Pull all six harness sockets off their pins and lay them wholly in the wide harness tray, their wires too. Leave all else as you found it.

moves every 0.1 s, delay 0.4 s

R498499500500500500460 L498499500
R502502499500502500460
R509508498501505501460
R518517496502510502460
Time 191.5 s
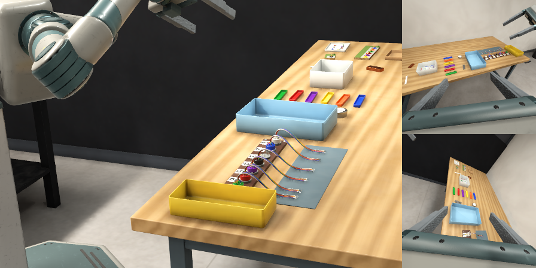C521 R506594687564555554576465445128e426593584 L477600799564553445440489421128e401634870

R526525494504515504460 L499499501
R530529492505519504460
R530529492505522505482
R527528492505523505500
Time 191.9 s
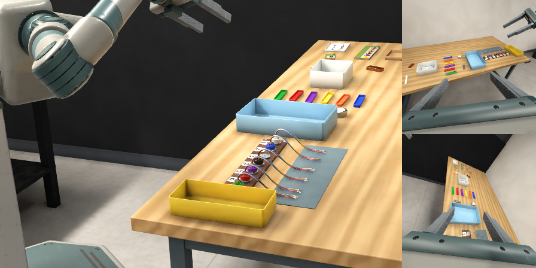C521 R508596687566555552574466442088e426593584 L476600799564554445440488420128e401634870

R524526493505523505500
R522526493505523504500
R521525493505523504500
R520525493505523505500
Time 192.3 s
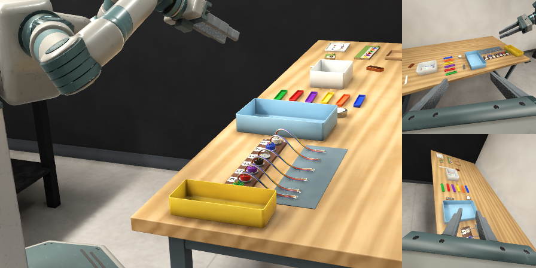C521 R518606684573556540561474425040e430592585 L477600799564554445440488421128e401634870

R519525494505523505500
R517526494505523505500
R516528494505522505500
R515528494505522505500
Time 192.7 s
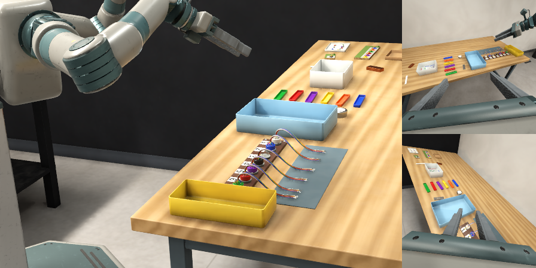C521 R526615682578559523540482410040e440593589 L477600799564554445440488421128e401634870

R515529493505523505500
R514531494505523505500
R513534494504523505500
R511538494504522505500
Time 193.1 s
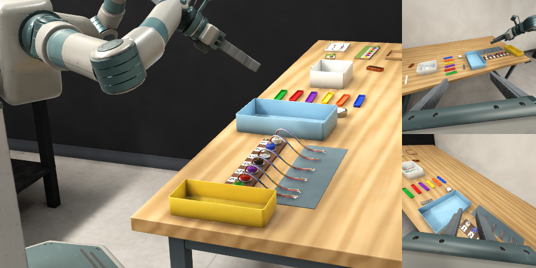C521 R533625679578563506516490402040e453596595 L477600799564554445440488420128e401634870

R509542494505522505500
R506544495504519504500
R502542496503514503500
R500533498501508502500e509508509
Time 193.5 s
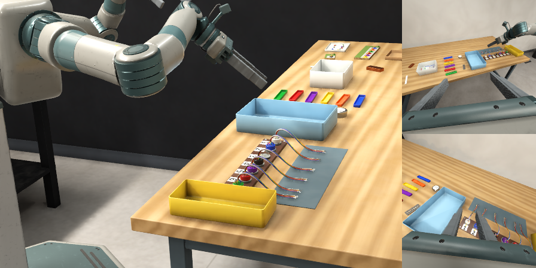C521 R538636677573568490489496401040e464601602 L477600799564554445440488420128e401634870

R498523498501504501500
R498512500 L498499500
R498506500
hold
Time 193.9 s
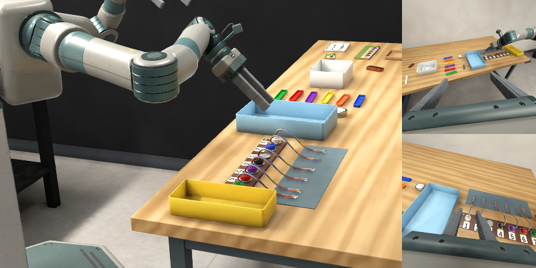C521 R541651675566572478469500405040e471607609 L477600799564554445440488420128e401634870

hold
hold
hold
hold
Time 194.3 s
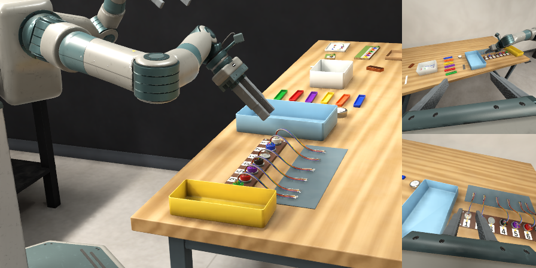C521 R541656675565572477467500406040e471607609 L477600799564554445440488421128e401634870

R498498500
R497497501
hold
R498497501
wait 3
R503506498500501500500
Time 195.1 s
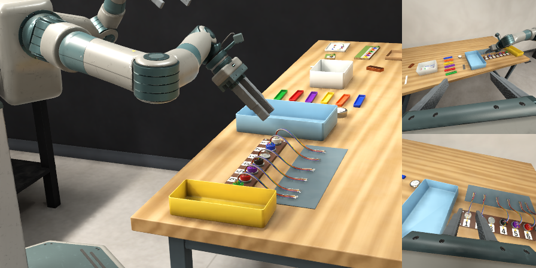C521 R540656675565572477467500406040e471607609 L477600799564554445440488421128e401634870

R508514497500503500500
R512524495500504500500
R513530495500505500500
R511531495500504499500
R507527497500503499500
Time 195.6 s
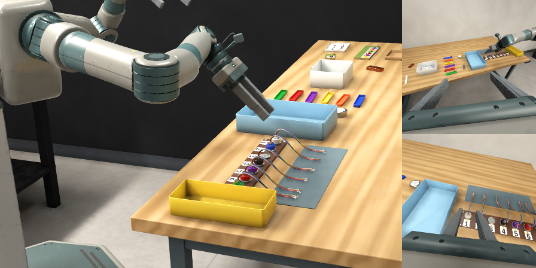C521 R541657675565572477466500406040e471608609 L477600799564554445440488421128e401634870

R504519498
R501512499
R500506499
hold
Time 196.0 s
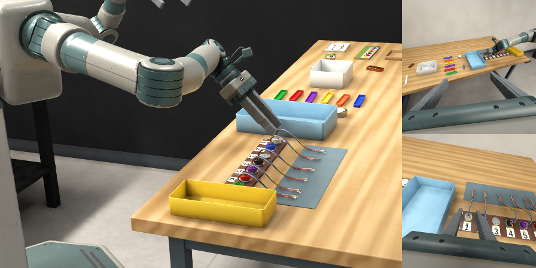C521 R546667673564572474462500408040e473611611 L477600799564554445440488421128e401634870

R499499500
hold
hold
R499498500500500500460
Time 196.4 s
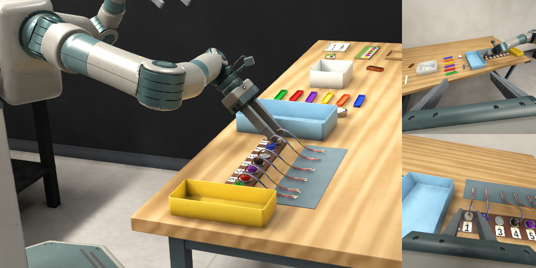C521 R546672673564572473461500408040e474613612 L477600799564554445440488421128e401634870

hold
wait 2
R499497501
R498495501
R498491501
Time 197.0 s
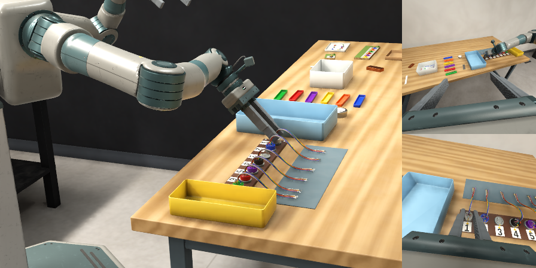C521 R546672673564572473461500408024e473613612 L477600799564554445440488421128e401634870

R498486501
R498475501
R498462501
R498449502
R499445504
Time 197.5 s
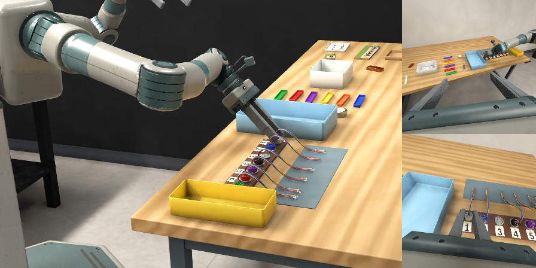C521 R546672673563573473461500408024e473613612 L477600799564554445440488421128e401634870

R503442512
R505443525500499501500e523492524
R507455540e533498538
R510471555499498500500
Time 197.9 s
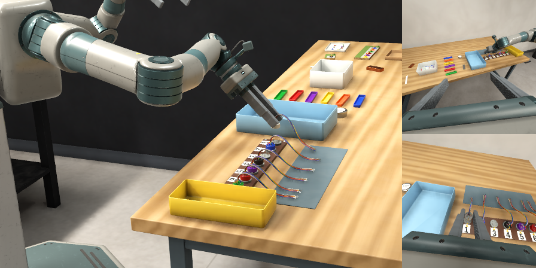C521 R546659673564572473461500408024e473610611 L476600799564553445440489420128e400634871

R512487564
R513496567500498500500e538506561
R512500567e533494558
R511504566500498499500e529482557
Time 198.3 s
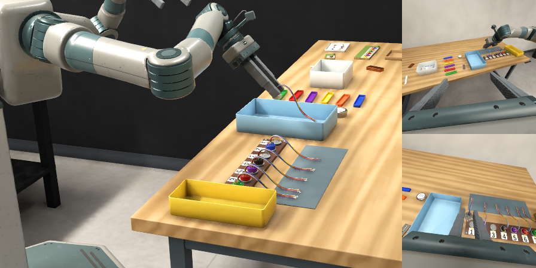C521 R548642682563573474462500408024e479607618 L477600799564554445440488421128e401634870

R510512558e523485551
R507525544e515497537
R504531527501499500500
R501529513
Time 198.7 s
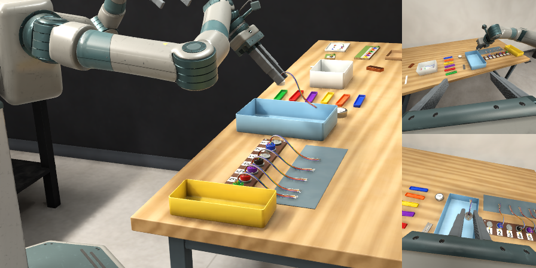C521 R553641704563573475463500407024e493609637 L477600799564554445440488421128e401634870

R500519505
hold
hold
hold
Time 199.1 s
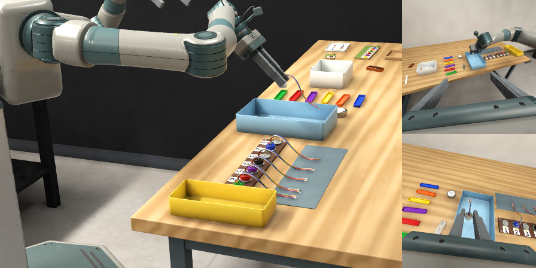C521 R556649719564573475464499407024e499606652 L477600799564554445440488421128e401634870

hold
hold
hold
R499508500
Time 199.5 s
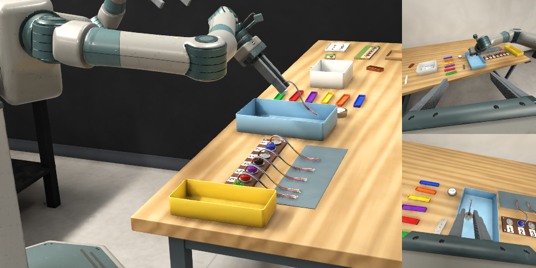C521 R557653720564573476465500406024e499609652 L477600799564554445440488421128e401634870

R499518500
R499534500
R499544500
R500545500
R499540500
R499528500
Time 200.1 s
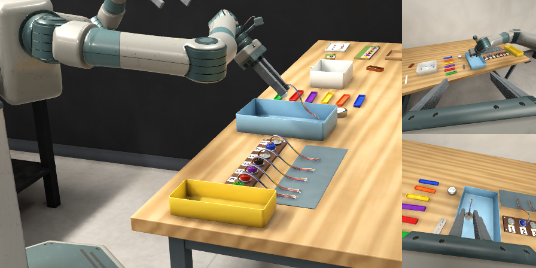C521 R557656720564573476465500407024e499610652 L477600799564554445440488421128e401634870

R499518500500500500510
R499509500500500500509
hold
hold
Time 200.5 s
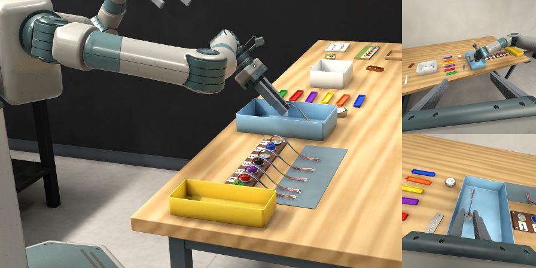C521 R557671720564573476464500407024e498617653 L477600799564554445440488421128e401634870

hold
hold
R499488500e502493502
R499477500e503487502
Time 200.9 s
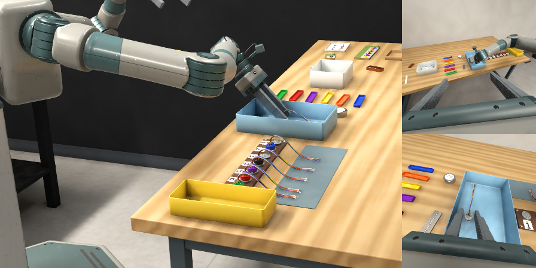C521 R557675720564573476464500407033e498619653 L477600799564554444440488421128e401634870

R499458499
R497446496500500500507
R492445481500501500500
R486455463500502500500
R480473446500503500500
R478487437500503500500
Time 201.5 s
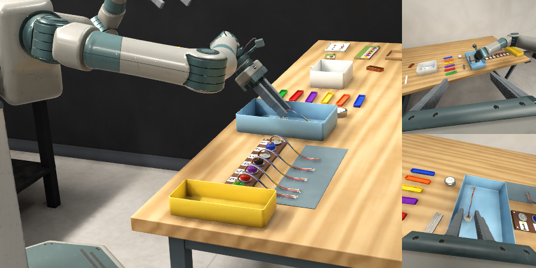C521 R557669719564573475464500407033e498616652 L477600799564554445440488421128e401634870

R476496433500503500500
R476499432500504500500
R476499432499504500500e462490444
R476500433499504500500
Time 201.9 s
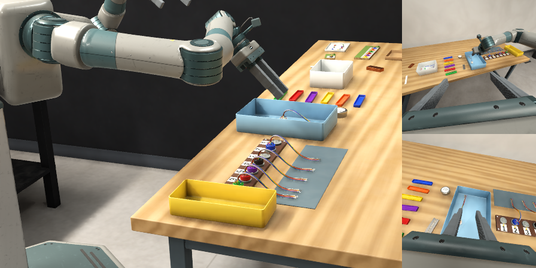C521 R553653710564573475463500407040e495609643 L477600799564554444440488421128e401634870

R478506435499503500500
R482515438500503500500
R491528453
R499536469500502500500
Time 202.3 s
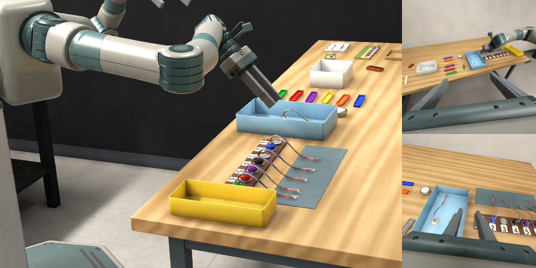C521 R545653686563573473460501409040e483607622 L477600799564554444440488421128e401634870

R504539485
R506535493
R505525497
R502516499
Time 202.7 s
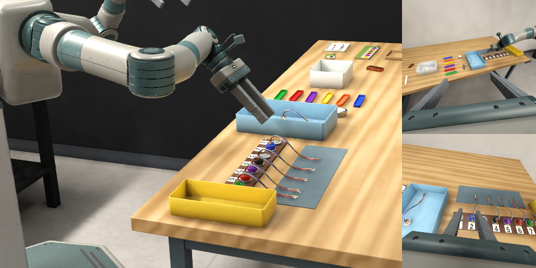C521 R539657665562572470457500410040e468604606 L476600799564554444440488421128e401634870

R500507500
hold
hold
R499499500
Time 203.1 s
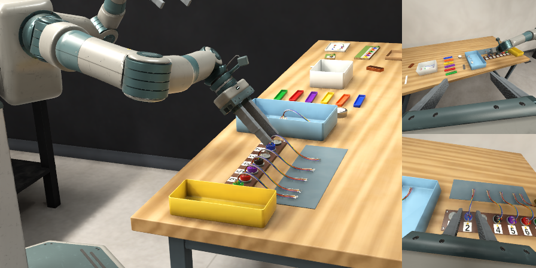C521 R541670661562572469456500410040e467605605 L477600799564554444440488421128e401634870

hold
R499499500500500500460
R499498500
hold
hold
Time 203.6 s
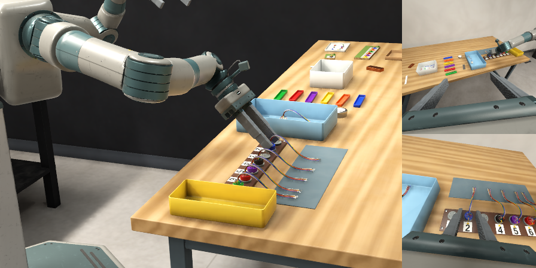C521 R542672661562573470456500410040e467606605 L477600799564554445440488421128e401634870

hold
R499496500
R498493501
R498488501
R498481501
R498468501
R498456501
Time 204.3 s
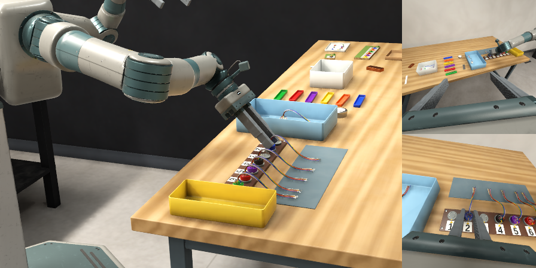C521 R542672661562573470456500410024e467606605 L477600799564554445440488421128e400634870

R499450505
R502445510500499500500
R505445525500498500500
R507451539500497500500e532496529
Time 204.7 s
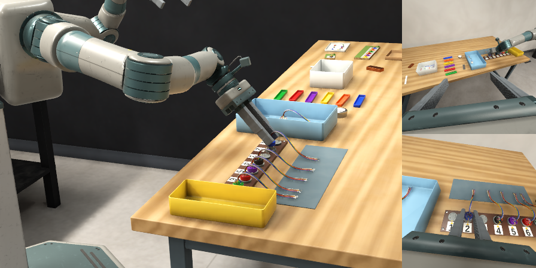C521 R542667661561573470456500410024e466605604 L477600799564554444440488421128e401634871

R510465553499497500500e543496542
R513476561499496500500e545500550
R513488566500496500500e544503553
R513495567500496500500e541505555
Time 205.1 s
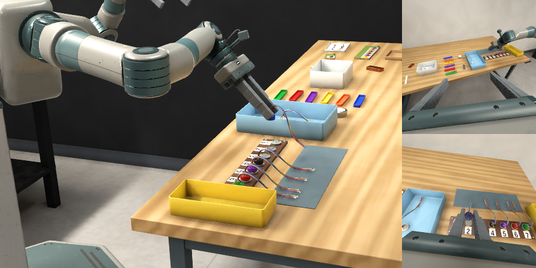C521 R542650664562573471457501410024e468603606 L477600799564554445440488421128e400634870

R512502566500497500500e538505558
R512508563500497500500
R509519551
R506529536
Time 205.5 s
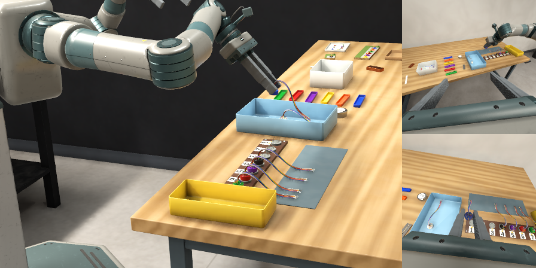C521 R547641684563573473461500408024e482602621 L477600799564554445440488420128e401634870

R502531519
R500524508501499499500
R499513503
R498505501500499500500
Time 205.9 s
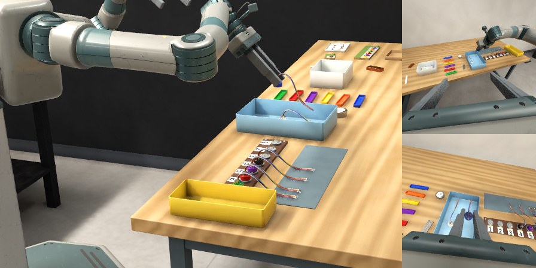C521 R552643705563573475463500407024e494604639 L477600799564554445440488420128e401634870

hold
hold
R499498500
hold
